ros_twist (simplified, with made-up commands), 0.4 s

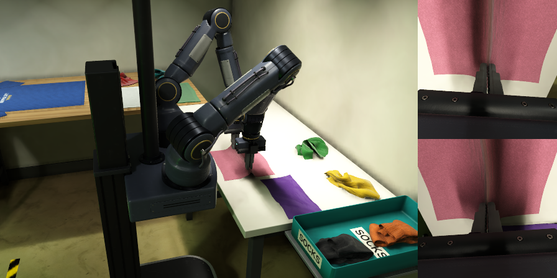R 355 46 834, 0 0 -100, 100 -3 0, 2. L 360 226 834, 0 0 -100, -100 3 0, 2. Base. Camera -147 -1109 1568, 25 86 -44, 96 -28 1

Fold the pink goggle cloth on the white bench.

right_twist: {linear: {x: -0.021, y: 0.001, z: 0.105}, angular: {x: 0.00, y: 0.00, z: 0.00}}
right_gripper: {position: 0.000}
left_twist: {linear: {x: -0.021, y: 0.000, z: 0.105}, angular: {x: 0.00, y: 0.00, z: 0.00}}
left_gripper: {position: 0.005}
cmd_vel: {linear: {x: 0.000, y: 0.000}, angular: {z: 0.000}}
